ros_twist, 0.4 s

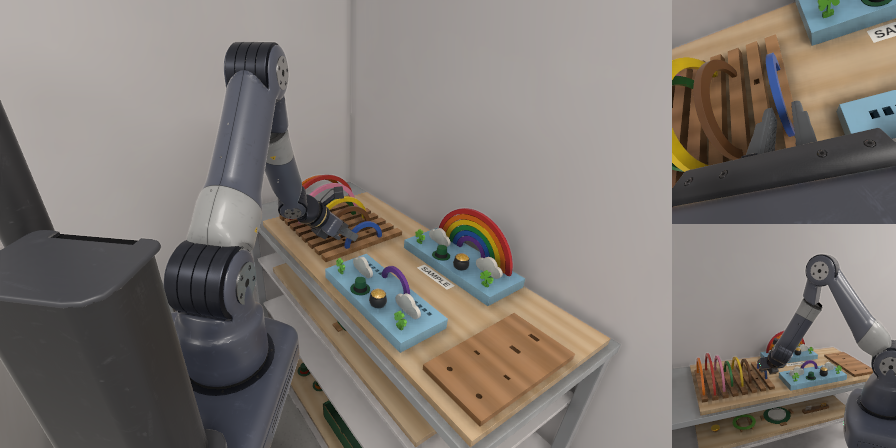R 546 -151 75, 49 -57 -66, -75 -66 0, 22. Base. Camera -393 -279 640, 86 15 -49, 17 -99 -1

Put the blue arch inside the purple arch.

twist: {linear: {x: 0.001, y: -0.001, z: -0.002}, angular: {x: 0.00, y: 0.00, z: 0.00}}
gripper: {position: 0.000}
cmd_vel: {linear: {x: 0.000, y: 0.000}, angular: {z: 0.000}}
